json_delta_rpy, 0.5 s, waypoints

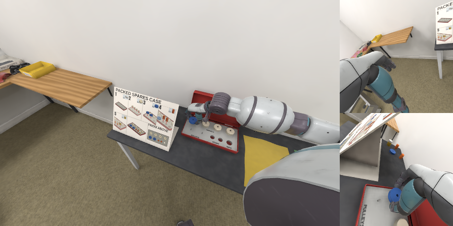R 552 -354 884, 2 -6 -100, 94 34 0, 45, tips 22 27 153, 30 93 154, 6 93 155. L 421 550 1114, 0 0 -100, -100 0 0, 119, tips 21 13 152, 30 -130 154, 6 -130 154. Base. Head -22 48. Camera 164 -30 1485, 62 -25 -74, -38 -93 0

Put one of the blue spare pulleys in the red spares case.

{"right": {"position": {"x": -76.0, "y": -19.5, "z": -9.3}, "rotation": {"roll": 0.1, "pitch": 0.4, "yaw": -8.5}, "grip": 0.26, "thumb": {"thumb_x": 1.0, "thumb_y": 17.5, "thumb_z": -3.9}, "index": {"index_x": -0.4, "index_y": -12.4, "index_z": -2.0}, "middle": {"middle_x": 0.3, "middle_y": -6.5, "middle_z": -1.4}}, "left": {"position": {"x": -0.1, "y": 0.3, "z": 0.1}, "rotation": {"roll": 0.3, "pitch": 0.2, "yaw": 0.0}}, "head": {"pan": 0.1, "tilt": 0.0}}
